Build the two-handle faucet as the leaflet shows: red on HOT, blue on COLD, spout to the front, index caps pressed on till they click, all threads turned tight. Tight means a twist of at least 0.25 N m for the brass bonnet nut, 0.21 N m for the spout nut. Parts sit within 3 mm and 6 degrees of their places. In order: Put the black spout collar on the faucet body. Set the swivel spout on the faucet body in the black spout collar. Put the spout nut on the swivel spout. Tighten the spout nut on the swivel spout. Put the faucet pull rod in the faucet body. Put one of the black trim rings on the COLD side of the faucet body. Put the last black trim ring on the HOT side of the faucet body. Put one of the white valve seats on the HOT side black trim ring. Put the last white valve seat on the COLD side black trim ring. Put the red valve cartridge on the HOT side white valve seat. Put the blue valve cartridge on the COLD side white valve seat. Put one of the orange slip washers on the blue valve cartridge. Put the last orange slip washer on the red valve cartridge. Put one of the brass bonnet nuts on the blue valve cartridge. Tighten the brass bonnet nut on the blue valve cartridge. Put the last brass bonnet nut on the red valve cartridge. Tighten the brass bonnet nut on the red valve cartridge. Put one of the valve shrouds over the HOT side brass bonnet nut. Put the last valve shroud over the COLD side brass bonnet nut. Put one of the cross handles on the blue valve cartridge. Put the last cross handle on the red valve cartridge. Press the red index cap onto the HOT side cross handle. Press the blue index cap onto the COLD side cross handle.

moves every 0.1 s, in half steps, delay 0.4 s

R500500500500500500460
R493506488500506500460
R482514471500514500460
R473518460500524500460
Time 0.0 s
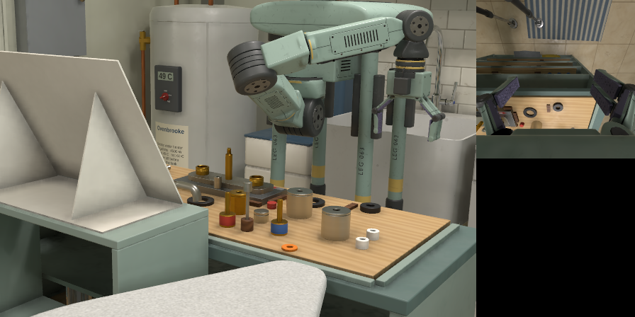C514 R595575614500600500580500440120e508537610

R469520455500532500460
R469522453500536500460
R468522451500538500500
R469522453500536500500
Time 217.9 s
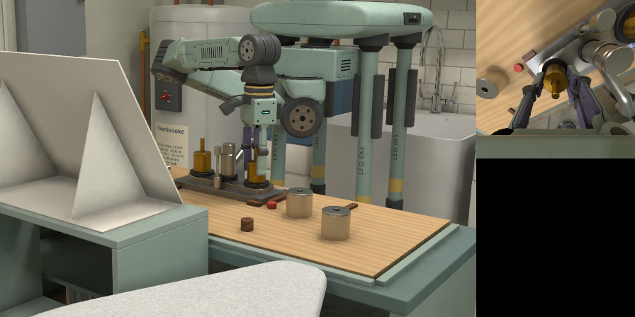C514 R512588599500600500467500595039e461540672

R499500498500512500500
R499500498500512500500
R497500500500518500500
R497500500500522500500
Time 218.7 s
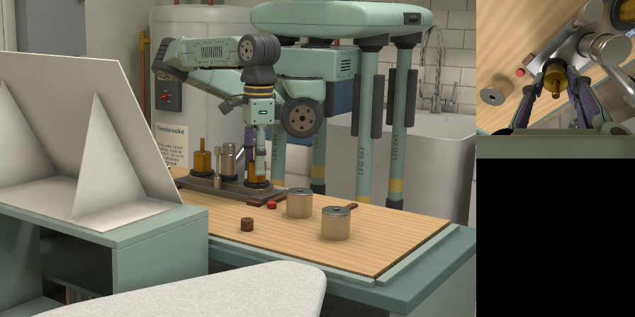C514 R512588599501600500484500599039e461538673

R500500500501526502500
R500500500501522502500
hold
hold
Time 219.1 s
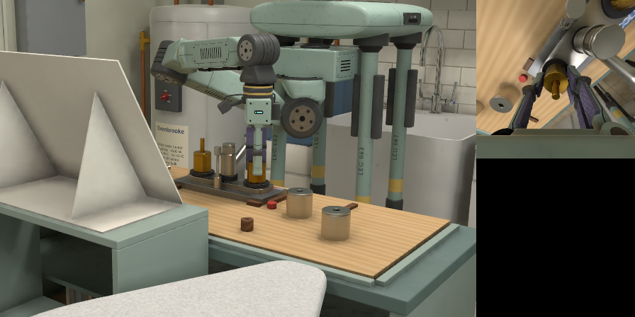C514 R511588599501600499501501600040e460540673

R502500499502512499500
R502500499502522499500e503494500
R503500500500526500500
R503500500500526500500
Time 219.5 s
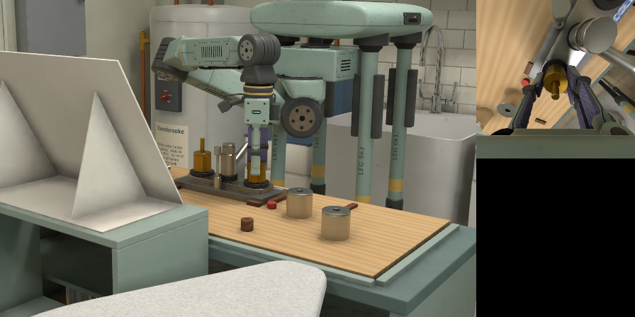C514 R511588599500600499512501599039e461538673

R502500499499526498500
R502500499497526500500
R500500500497526500500e502494506
R498500501500524500500e496510498
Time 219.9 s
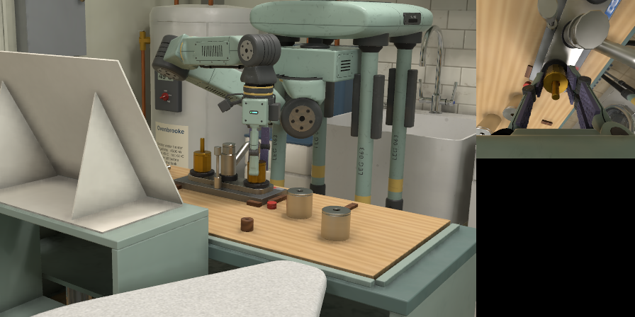C514 R511588599500600501526499597039e462537673

R500500500500526500500e492520491
R500500500500524500500
R502500499500516500500
hold
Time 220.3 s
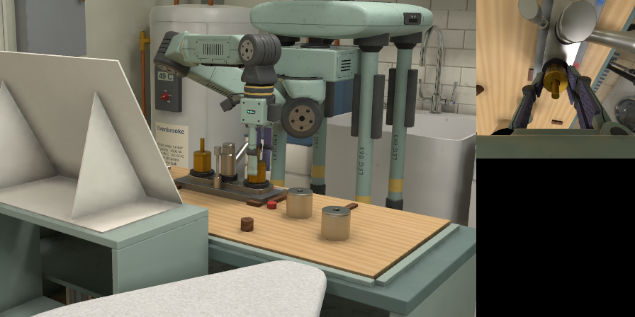C514 R512588599500600499541501591039e463535675

R500500500
hold
R500500500500502500511
hold
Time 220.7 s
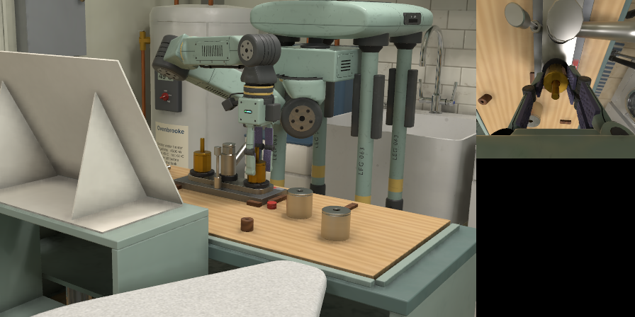C514 R511588599500600499553501585039e462537674

hold
hold
R500500500500494500500
R500500500500462500500
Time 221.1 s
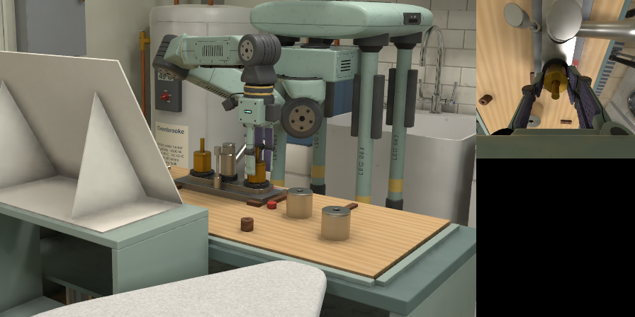C514 R512588599500600499554501584046e462537674

R500500500500426500500e485542481
R500500500500408500500
R500500500500406500500
R500500500500408500500e497518490
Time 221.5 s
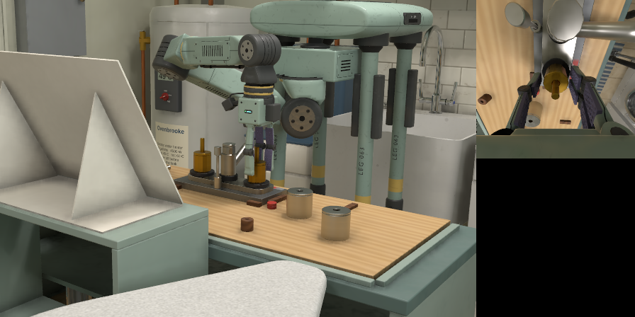C514 R511588599500600499544501590050e461538673

R502500499501414502500e499506493
R500500500501444502500
hold
hold
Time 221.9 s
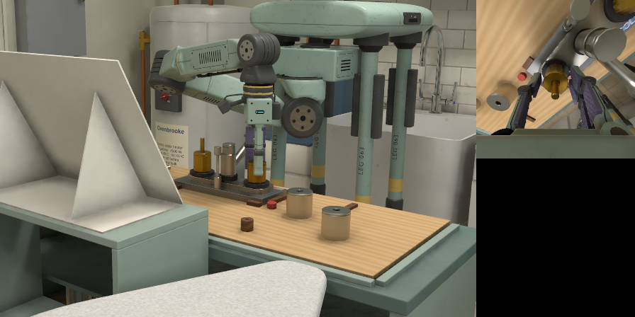C514 R511588599501600499477501597050e459546670

hold
R500500500500500500479
hold
hold
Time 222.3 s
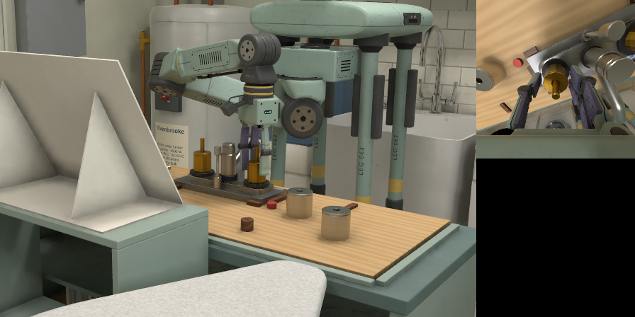C514 R511588599500600500454500589050e459547669

hold
hold
hold
hold
hold
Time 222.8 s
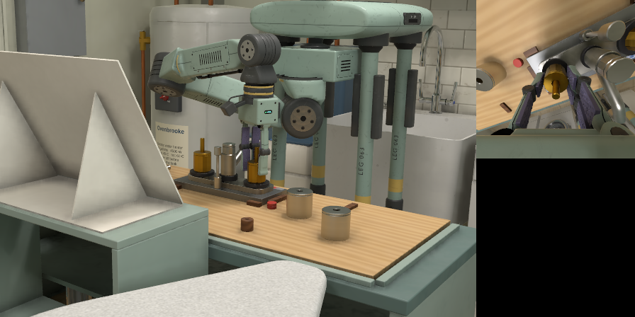C514 R511588598500600500454500589040e459547669

R500500500500506500500
R500500500500516500500
R500500500500522500500
R500500500500524500500
R501500502500526500500
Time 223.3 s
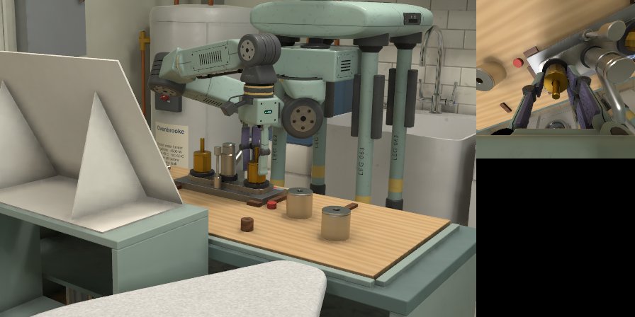C514 R511588598500600500454500589039e459547669

R501500502500526500500
R501500502500522500500
R503500500502516499500
R503500500500510497500
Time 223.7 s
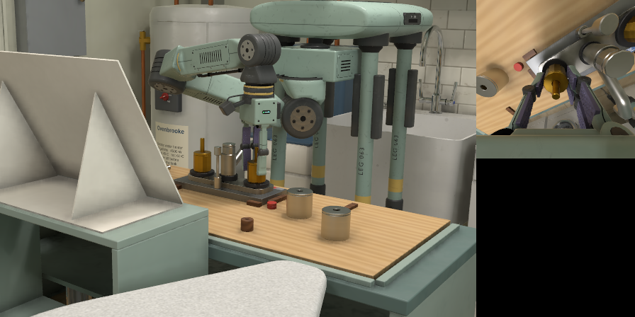C514 R511588598500600500467500595039e459544670

hold
R502500499500504500500
hold
hold
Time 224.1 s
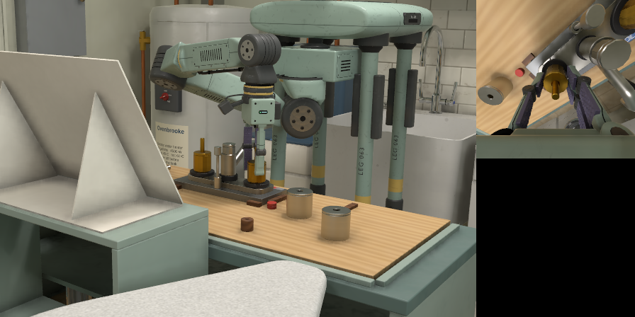C514 R511588599500600500480500598039e460543671

R503500500499502498511
hold
R500500500
hold
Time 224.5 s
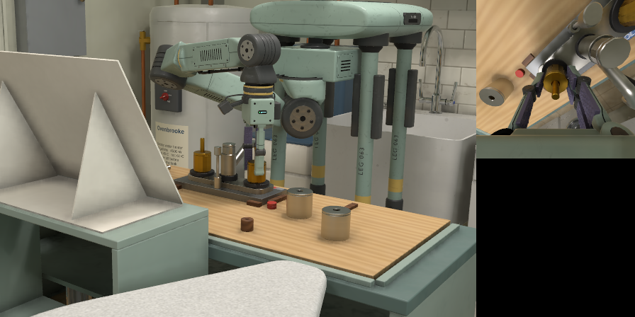C514 R511588599500600500481500598039e460543671

hold
hold
R500476500
R500450500
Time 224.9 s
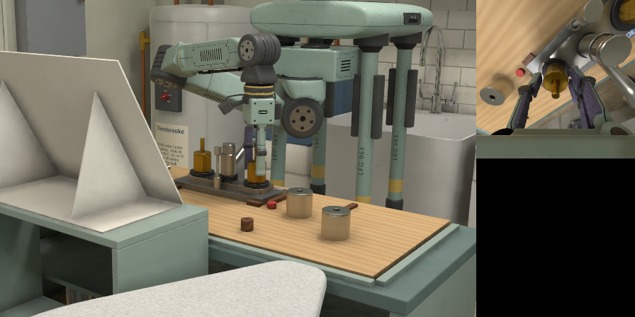C514 R512588599500600499482501598050e460543671

R500432500
R503430497501500502518
R512434483e519470472
R522446464e522472454
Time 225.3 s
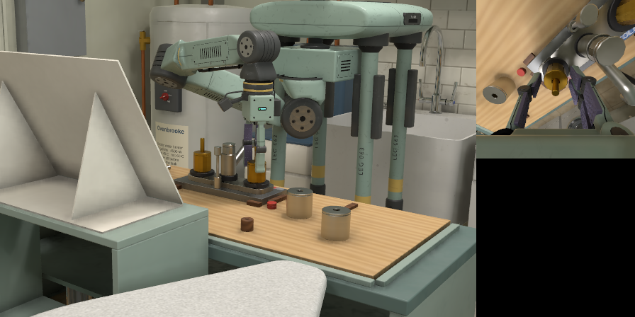C514 R511583599501600499482501598050e461540672

R535472441
R548496423
R553522416
R550538419
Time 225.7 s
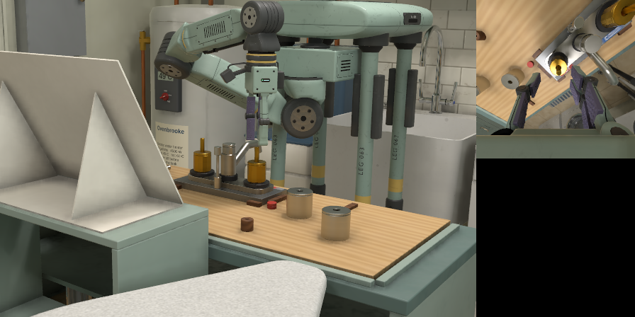C514 R513570596500600500482500598058e463535669

R545554428
R540564435e520528435
R531558449
R521546465
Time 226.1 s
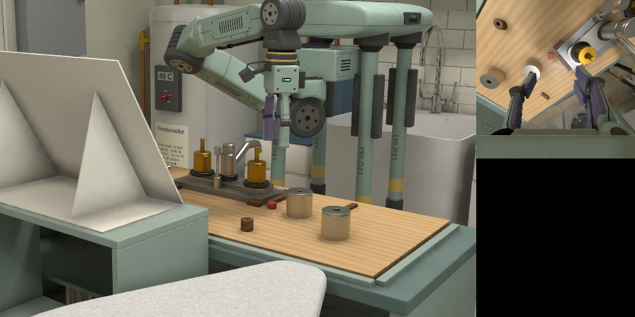C514 R524572578500600501482499598068e473531649

R512526483
hold
hold
hold
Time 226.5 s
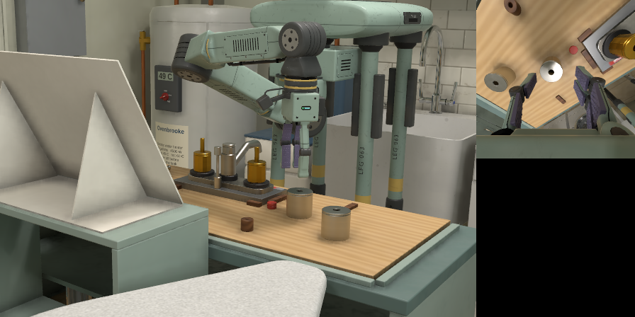C514 R531582568500600501482499598068e476534639

hold
hold
hold
R500516500
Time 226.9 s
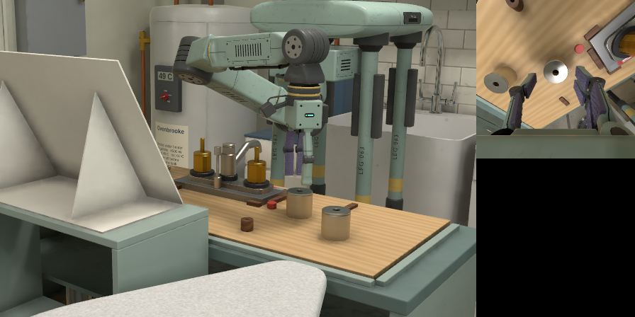C514 R532584566500600500482500598068e477536637

R500532500
R500542500
R500542500
R500536500
R500528500
R500516500
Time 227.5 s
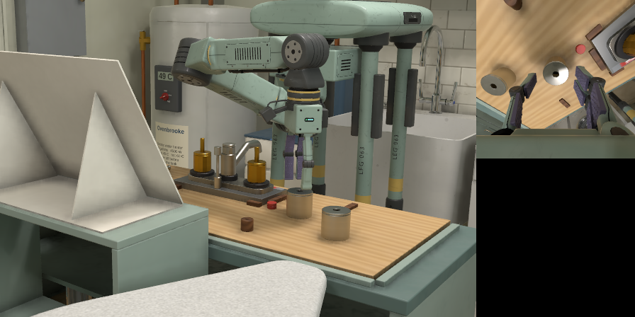C514 R532589566500600500482500598068e476538637

hold
hold
R500500500500500500473
hold
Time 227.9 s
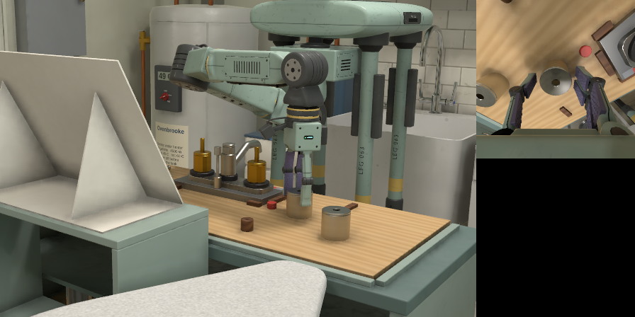C514 R532596566500600500482500598068e475541636

hold
hold
hold
hold
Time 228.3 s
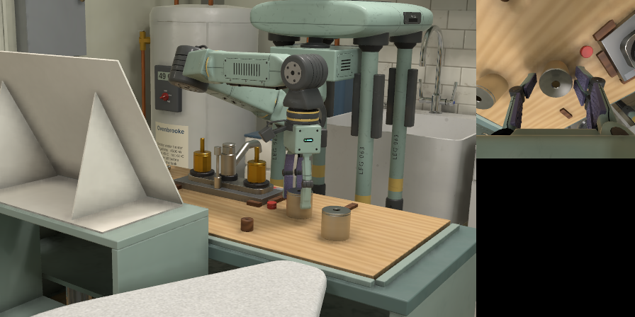C514 R532596566500600500482500598063e475541636

hold
hold
hold
hold
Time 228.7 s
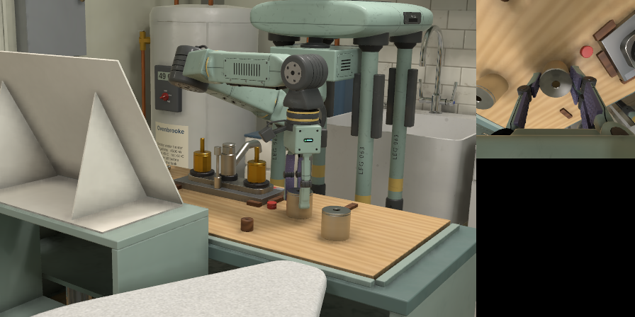C514 R532596566500600500482500598051e475541636

R498474504
R493448508500504500500
R488428520500508500500e498478522
R481420534500512500500e487494526
R473414543500516500500e484492534
R466416550502516499500
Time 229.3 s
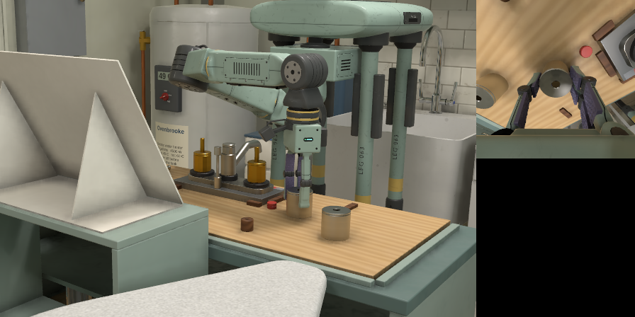C514 R531593567500600500482500598050e475538638

R464420557502516499500
R460430565501516502500
R455452575501516502500
R450478581503516500500
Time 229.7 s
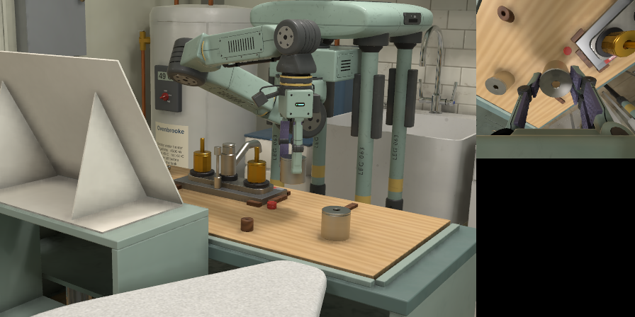C514 R527576574500600499492501600050e472535646

R455514572502514499500e468520575
R464540555502512499500e468532559
R480552529503510500500
R493550511
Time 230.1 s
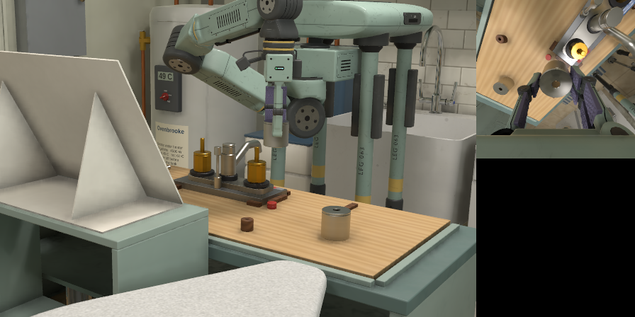C514 R518563589500600499504501600050e467530662

R500530503500502500500
hold
hold
hold
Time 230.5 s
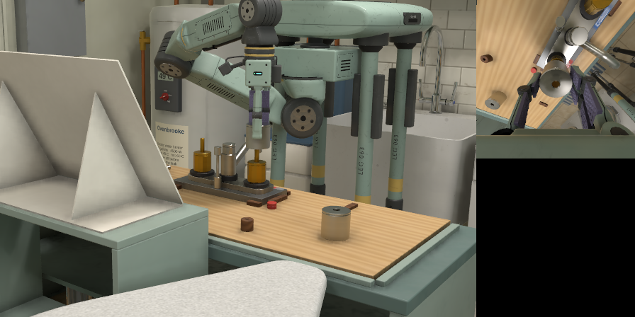C514 R511571599500600500512500599050e463536670

R500500500
hold
hold
R500500500
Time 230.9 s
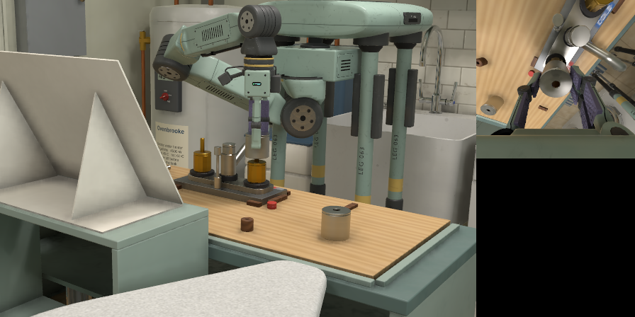C514 R511574599500600499512501599050e462537671

R499504498
R499506498
R500508500
R500510500
R500512500
R500512500
R500510500
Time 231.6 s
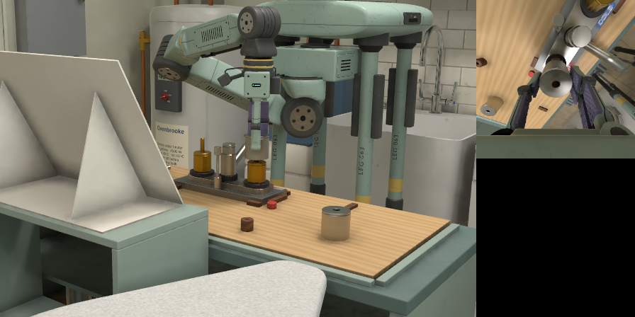C514 R511574599500600500512500599050e462537671

R500510500
R500510500
R500510500
R500510500
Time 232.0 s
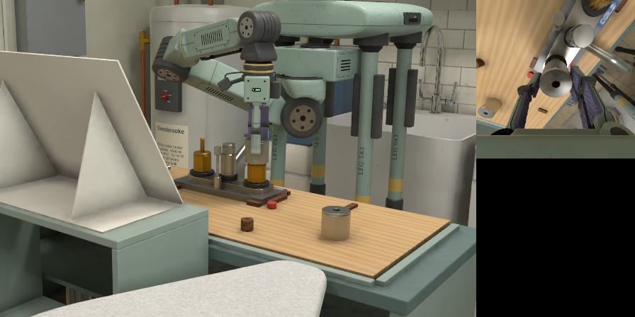C514 R511577599500600500512500599050e461538671

R500512500
R500512500
R500510500
R500510500
